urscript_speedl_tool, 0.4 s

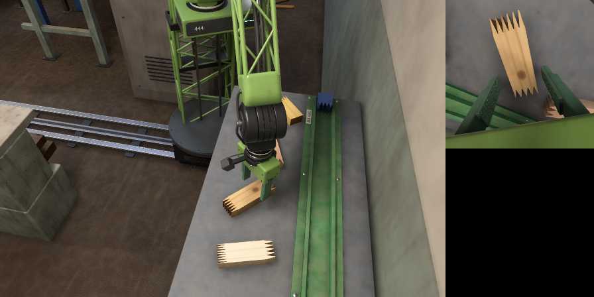R 79 742 527, 0 100 0, -55 0 83, 70. Base. Camera 793, -1 74 67, 100 1 0

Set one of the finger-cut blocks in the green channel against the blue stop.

speedl(in_tool([0.002, 0.004, 0.035, 0.00, 0.00, -0.01]), a=5)
rq_move(83)
set_base([0.000, 0.000, 0.000])
